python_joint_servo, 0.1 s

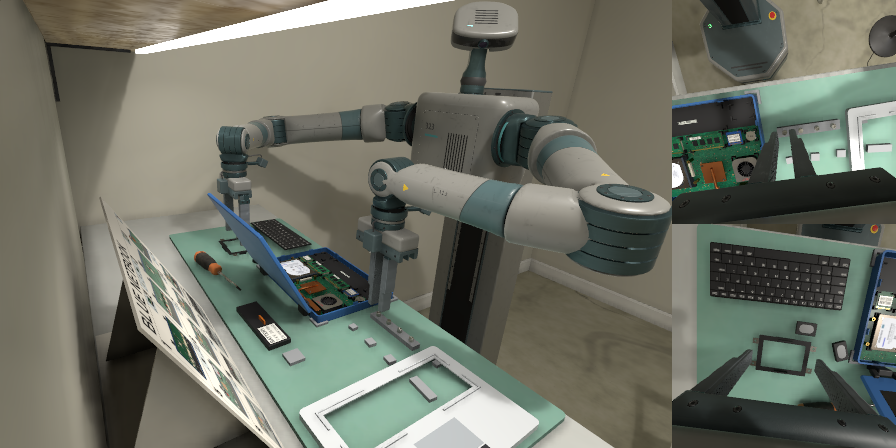R joints 77 48 -80 102 -98 92 54, 608 -286 53, 0 1 -100, 2 100 1, 114. L joints 80 45 -87 126 82 -91 81, 482 191 52, 0 0 -100, 0 100 0, 20. Torso joints 670. Base. Camera 955 699 462, -54 -77 -34, -83 55 6
right.servo_j([1.353, 0.835, -1.389, 1.774, -1.707, 1.612, 0.945])
right.gripper.move(0.114)
left.servo_j([1.401, 0.783, -1.518, 2.200, 1.429, -1.587, 1.415])
left.gripper.move(0.020)
torso.move(0.670)
base.move(0.000, 0.000, 0.000)

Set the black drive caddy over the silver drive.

right.servo_j([1.347, 0.839, -1.393, 1.770, -1.717, 1.606, 0.939])
